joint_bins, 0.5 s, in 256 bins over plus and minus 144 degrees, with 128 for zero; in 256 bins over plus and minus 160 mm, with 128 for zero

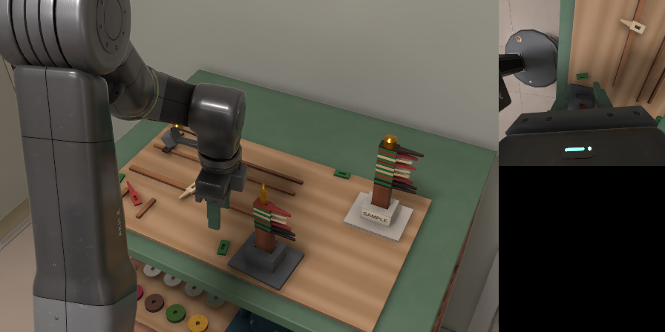R joints -6 30 100 6 51 90, 476 1 929, -1 8 -100, 100 4 -1, 43. Torso joints 447. Base. Camera -165 -300 1655, 70 26 -66, 31 -95 -4

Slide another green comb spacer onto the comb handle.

126 134 131 123 120 131 101 128 128 128 128
